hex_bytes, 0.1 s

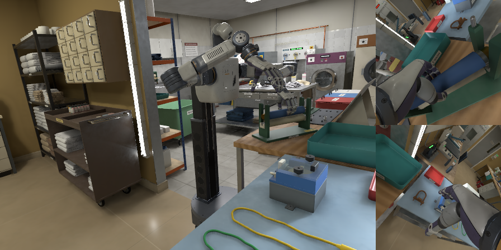R 312 120 935, 0 100 0, 73 0 -68, 96, tips 15 -12 123, 21 106 124, 4 106 125, -13 107 122, -28 104 102. L 533 305 1273, 0 100 0, -32 0 95, 47, tips 15 -15 124, 21 -78 125, 4 -78 126, -13 -78 121, -28 -75 109. Base. Camera 444, -2 26 97, 100 8 0

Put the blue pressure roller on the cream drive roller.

8008008008008008000008008008008008008008008008008008008008008008008008008008008008005AB7FF7EA80080081F801800814800800816800800800800800800800
